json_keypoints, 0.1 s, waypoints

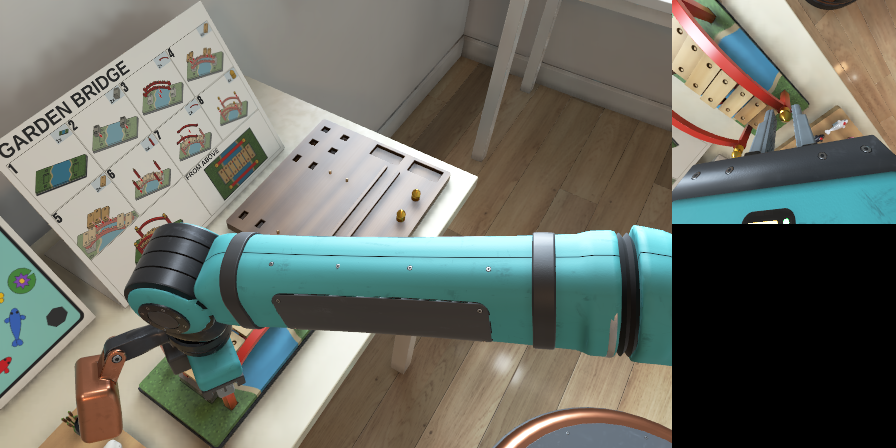R 669 90 109, 0 0 -100, -73 69 0, 23. Camera 427 311 786, 22 -58 -79, -94 -35 -1
{"arm": {"points": [668.9, 89.6, 229.1, 685.2, 75.1, 109.1, 653.8, 104.7, 109.1]}}

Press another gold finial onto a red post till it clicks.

{"arm": {"points": [668.3, 88.2, 240.5, 684.6, 73.6, 120.5, 653.5, 103.6, 120.4]}}
